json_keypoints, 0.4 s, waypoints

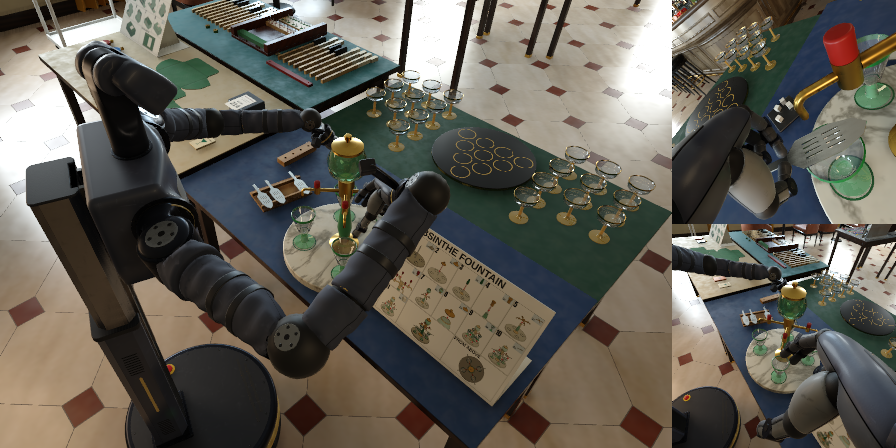R 431 -281 521, -42 27 -87, 54 84 0, 80, tips 15 -1 125, 24 94 125, 6 94 125, -10 41 66, -22 39 59. L 662 243 172, 2 -13 -99, -91 40 -7, 0, tips 17 -35 106, 19 -55 108, 6 -43 68, -10 -41 60, -22 -40 54. Base. Camera 79 -906 1193, 31 65 -70, 91 -42 2
{"right": {"points": [481.5, -314.0, 624.8, 404.0, -323.5, 520.8, 458.1, -239.4, 520.9], "thumb": [15.2, -0.8, 124.6], "index": [23.8, 94.4, 125.5], "middle": [6.0, 94.1, 125.4], "ring": [-9.9, 40.7, 65.7], "little": [-21.6, 38.8, 59.5]}, "left": {"points": [659.3, 258.4, 290.6, 652.7, 246.5, 171.0, 671.0, 238.6, 172.4], "thumb": [17.2, -34.8, 105.9], "index": [18.7, -55.0, 107.7], "middle": [6.4, -43.4, 68.2], "ring": [-9.7, -40.9, 60.4], "little": [-21.5, -40.4, 54.4]}, "base": [0.0, 0.0, 0.000]}

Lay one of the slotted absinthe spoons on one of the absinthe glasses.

{"right": {"points": [480.4, -313.1, 625.3, 402.8, -322.7, 521.4, 457.2, -238.2, 521.5], "thumb": [15.3, -0.5, 124.7], "index": [23.8, 94.5, 125.5], "middle": [5.9, 94.3, 125.4], "ring": [-9.9, 40.8, 65.3], "little": [-21.4, 38.8, 59.5]}, "left": {"points": [660.4, 256.4, 278.4, 654.2, 244.6, 158.8, 672.4, 236.5, 160.3], "thumb": [18.2, -35.8, 105.9], "index": [18.8, -53.0, 106.7], "middle": [6.4, -43.2, 67.2], "ring": [-9.7, -41.9, 59.4], "little": [-21.3, -40.5, 54.2]}}
